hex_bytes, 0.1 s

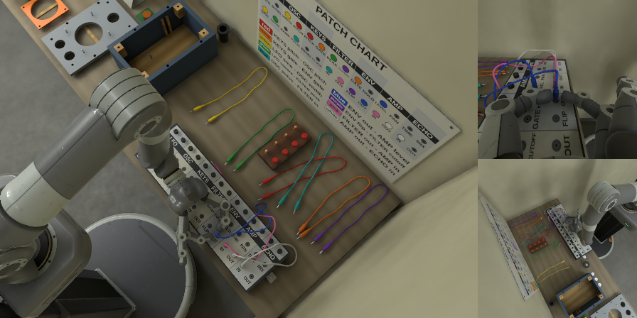R -81 1110 154, 57 34 -74, -79 1 -61, 14, tips 0 -20 158, 30 112 167, 0 17 160, -30 113 167. Base. Camera 1184, -2 95 32, 100 2 0

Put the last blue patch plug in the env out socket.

8077FC803800800800EB48008008008008137E88008008008008197F3800800800
